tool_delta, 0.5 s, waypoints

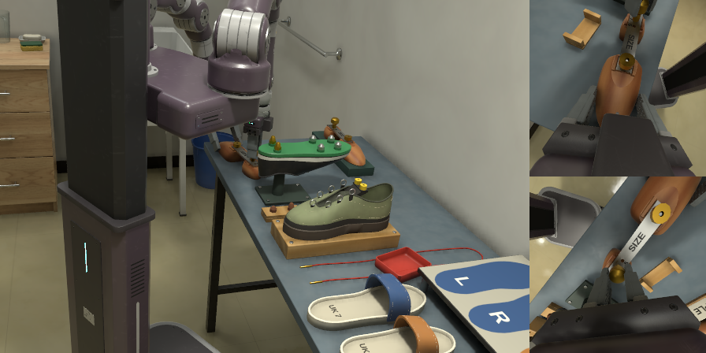R 35 690 1544, 0 100 0, 29 0 96, 26. L -46 739 1689, 39 71 -59, -83 0 -55, 73. Base. Camera 1563, 4 44 89, 100 -10 0

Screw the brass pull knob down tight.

R501501500499501631474 L500500500 B500500500
